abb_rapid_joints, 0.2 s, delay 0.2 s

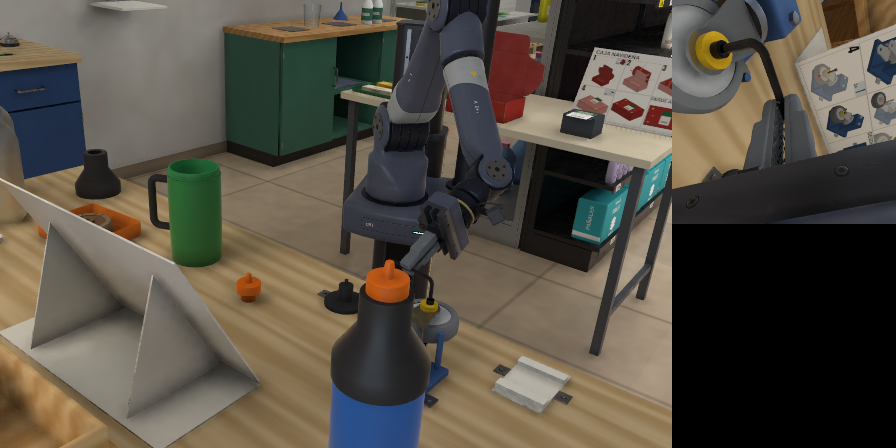R joints -32 42 95 -86 51 39, 587 129 946, 75 -44 -50, 43 -26 87, 5. Torso joints 478. Base. Camera 1564 264 1438, -88 -24 -40, -28 96 5
MoveAbsJ [-32.2,41.8,95.5,-86.4,50.7,38.7], vmax, fine, tool0;
g_MoveTo 5.1;
Set_torso [478.4];
Set_base [0.0,0.0,0.0];

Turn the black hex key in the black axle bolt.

MoveAbsJ [-32.3,42.2,95.6,-86.8,50.8,39.4], vmax, fine, tool0;
g_MoveTo 0.2;
Set_base [-0.1,-0.2,0.0];
